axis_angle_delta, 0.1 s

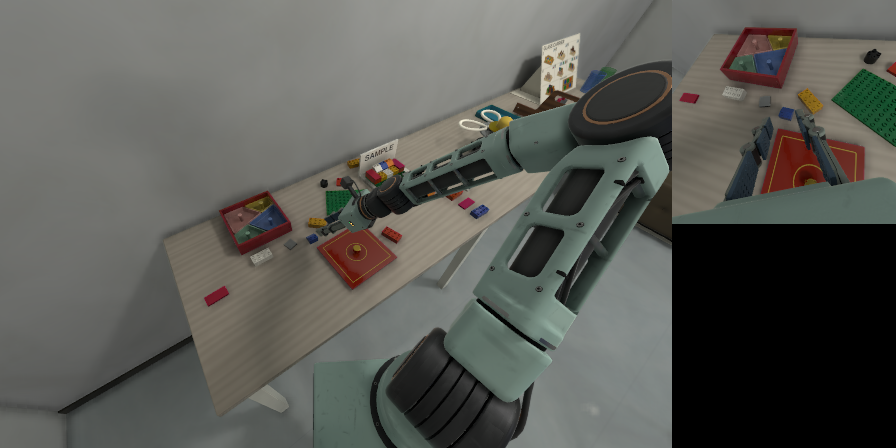R 499 134 116, 34 57 -75, 86 -50 0, 42. Base. Head -3 50. Camera -3 131 726, 64 -3 -77, -5 -100 0

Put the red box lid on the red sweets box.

position: -2.1 -5.0 -0.5; rotation: 0.10 0.00 -1.00 5.0
base: 0.0 0.0 0.0
